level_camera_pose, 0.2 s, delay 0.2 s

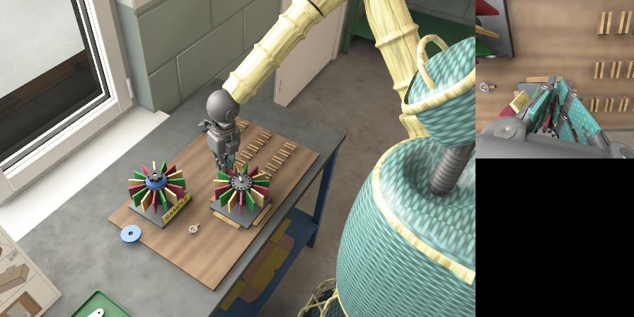R -39 935 852, -1 100 0, 80 1 60, 6. Camera 1046, 0 73 69, 100 0 0
R490734463499600500580501560006

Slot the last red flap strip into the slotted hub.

R490735463499600500579501561021
